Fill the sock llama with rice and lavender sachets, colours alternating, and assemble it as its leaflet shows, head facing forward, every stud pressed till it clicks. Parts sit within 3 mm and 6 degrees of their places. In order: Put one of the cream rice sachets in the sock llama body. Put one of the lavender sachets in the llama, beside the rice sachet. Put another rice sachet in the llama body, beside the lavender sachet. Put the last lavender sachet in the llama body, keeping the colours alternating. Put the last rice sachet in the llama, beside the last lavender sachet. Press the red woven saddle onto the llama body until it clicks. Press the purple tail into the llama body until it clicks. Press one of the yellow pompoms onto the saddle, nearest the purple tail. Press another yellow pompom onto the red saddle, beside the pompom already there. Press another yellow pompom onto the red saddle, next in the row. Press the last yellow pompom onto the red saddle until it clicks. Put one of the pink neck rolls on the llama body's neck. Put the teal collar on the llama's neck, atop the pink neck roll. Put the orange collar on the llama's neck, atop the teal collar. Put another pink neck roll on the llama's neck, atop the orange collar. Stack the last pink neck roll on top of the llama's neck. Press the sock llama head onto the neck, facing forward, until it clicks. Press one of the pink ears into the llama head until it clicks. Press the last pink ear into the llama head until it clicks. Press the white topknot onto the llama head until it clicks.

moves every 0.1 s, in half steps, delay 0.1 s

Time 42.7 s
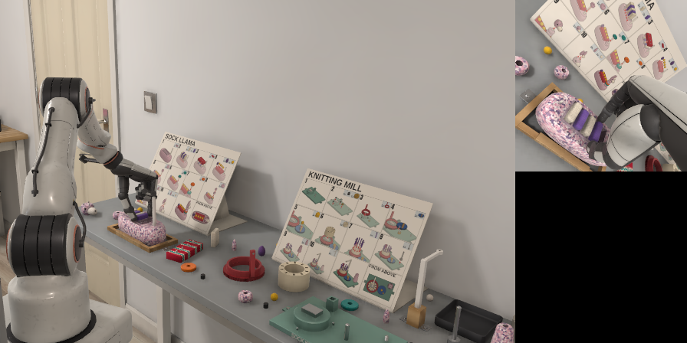C517 R413666660518597482568500573027t520533676i521599678m509564590r485561580l469559572e395558551

Rt501497500i500504500m500497510r500498505l501497507
Rm500498510r500497509l501498505
Rm499500508l501498508
Rm500500503r500501505
Rm500501503r500500503l501499505
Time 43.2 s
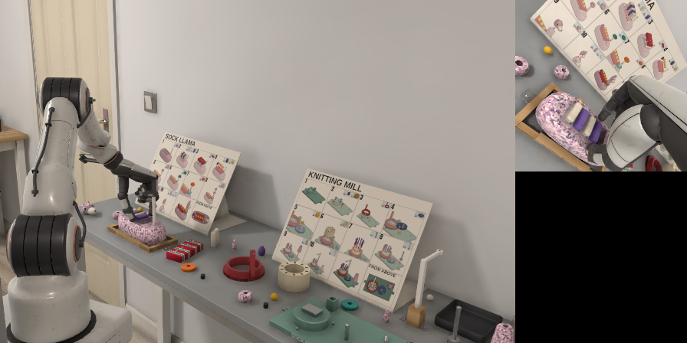C517 R413666660518597482568500573031t521530676i521603678m509561603r486558591l469556582e395558551

Rm500501502r500500503
Rr500499502
R500492497t500497500i500503500
R500470497499496498500t500492500i500508500m500500501r500499501
R505446496498490497500
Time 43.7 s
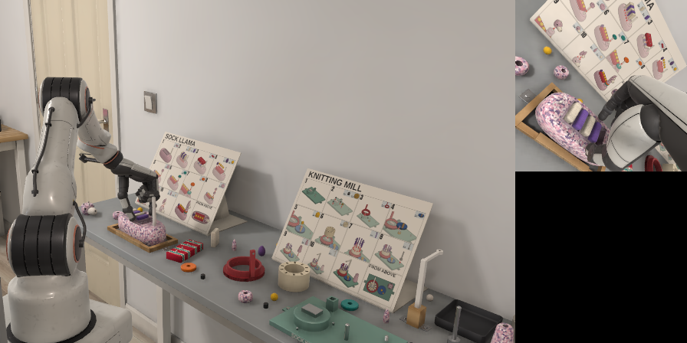C517 R413663659519597482567500574036t521527676i521606678m509562605r486557593l470555584e395557550

R522428485496484495500
R543430471496482495500
R567458455496484495500
R585490446496488495500
R592508445498490497500
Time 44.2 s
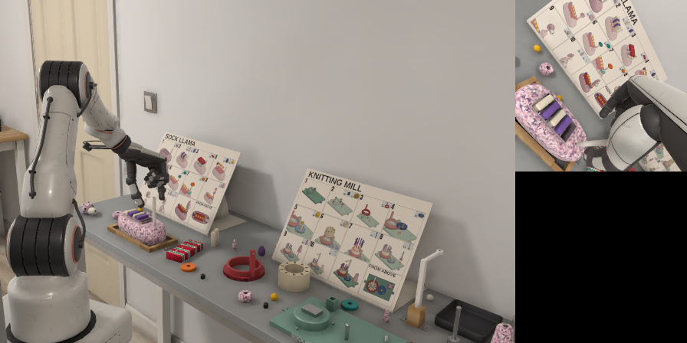C517 R427651651526595482556500583043t521522676i521611678m509562605r486557594l470555584e401546538

R594510451498490497500
R598516463498488497500
R599522478498486494500
R600526495498484494500
R596530509498482494500
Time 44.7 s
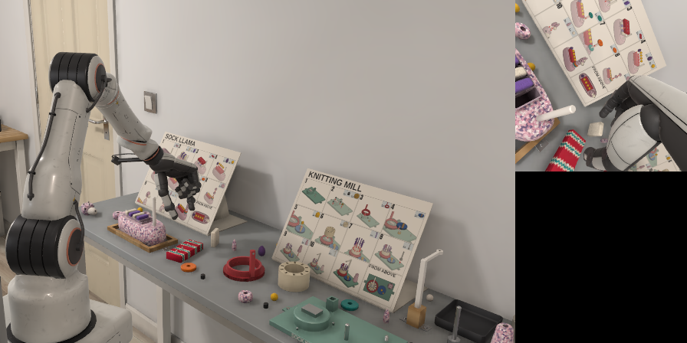C517 R454657644532593484544500590043t521522676i521611678m509562605r486557594l470555584e411543534

R595532517499480493500
R589534519499480493500
R560534511501482494500
R529534505501484494500
R508520501
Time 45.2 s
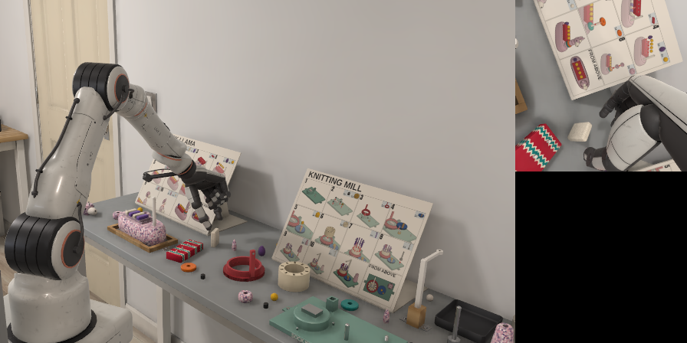C517 R473666648540591488528501596043t521522676i521611678m509562605r486557594l470555584e420548540

hold
hold
R499498498
R499500498t500504500i500497500
R499510498502498499500t500507500i500495500
